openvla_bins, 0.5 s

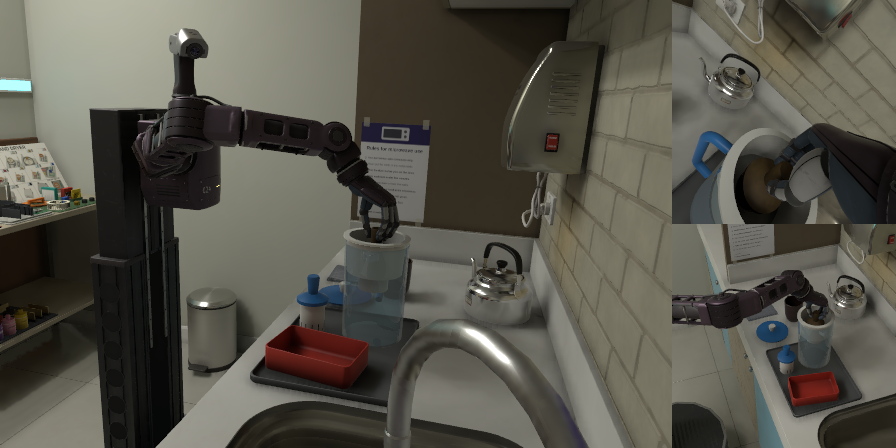R 83 18 1036, -4 97 24, 97 10 -23, 17, tips 13 24 105, 18 53 106, 3 54 106, -10 46 103, -23 48 92. Camera 1360, 4 -97 -23

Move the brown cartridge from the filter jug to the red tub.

128 122 127 128 128 128 8 129 129 128 128 128 128 128 128 128 128 128 128 128 128 128
